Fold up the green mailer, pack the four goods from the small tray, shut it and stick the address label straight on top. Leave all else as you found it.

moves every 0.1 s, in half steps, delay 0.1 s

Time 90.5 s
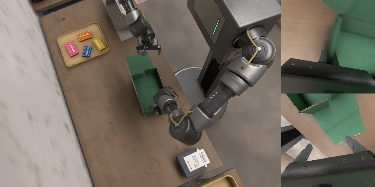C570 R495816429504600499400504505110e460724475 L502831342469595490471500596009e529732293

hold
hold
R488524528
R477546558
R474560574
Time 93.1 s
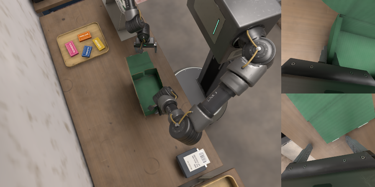C570 R490834443504600499400504505110e466733493 L502831342469595490471500596009e530732293

R499502491
R502502484
R504502478
R503502480
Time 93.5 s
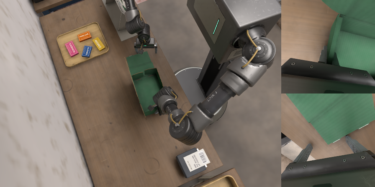C570 R491834442504600499400504505110e466733491 L502831342469595490471501596009e530732293

R501502485500500500500
R501502485
R501502485
hold
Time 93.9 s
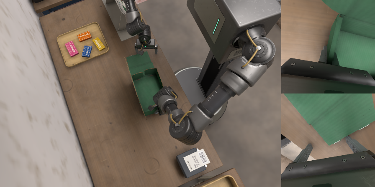C570 R491834441503600500400503507110e466734489 L502831342469595490471501596009e530732293

hold
R500496487
R500490487
R501482485
R502478484
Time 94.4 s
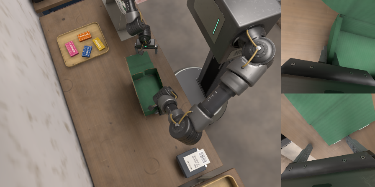C570 R491834441503600501400503507110e466734489 L502831342469595490471501596009e530732293

R502476482
R503474480
R502474477
R502476475
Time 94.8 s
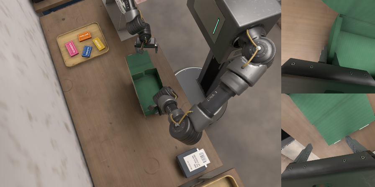C570 R491829440503600501400503508110e465731488 L502831342469595490471501596009e530732293

R503476473
R504476472
R505476468
R506478466
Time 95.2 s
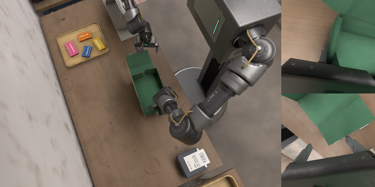C570 R492823438503600501400502508110e463728485 L502831342470595490471501596009e530732293

R507480462
R509482463
R508482465
R507486468e494488470
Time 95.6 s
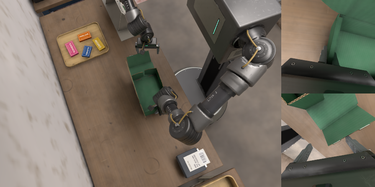C570 R493819432503600500400503507110e462726480 L502831342470595490471501596009e530732293

R504492478
hold
hold
hold
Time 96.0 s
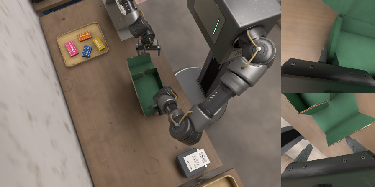C570 R494816428503600500400503506110e461725475 L502831342469595490471500596009e529732293

R499508502480482495500
R500516506460466494500
R498530512448458497500
R497540508448460498500
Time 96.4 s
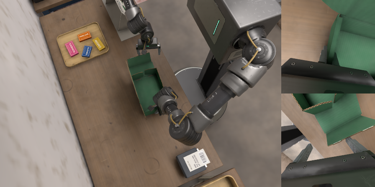C570 R495818429506599487400506494110e463727488 L502831341469595490471500596009e529732294

R496552501455468501500
R492554493468474506470
R486534485493474521500e510518497
R478504477512472538466e477500445
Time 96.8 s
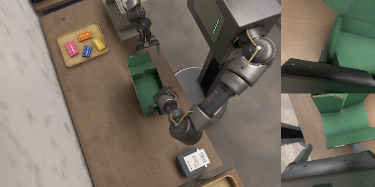C570 R495827430512591461405499470104e473735511 L502831342470595490471501596009e530732293

R475484474521468548500e466494422
R476480477522464546500e467494418
R475476474521458543500e469490413
R475476474520456541500e473486408
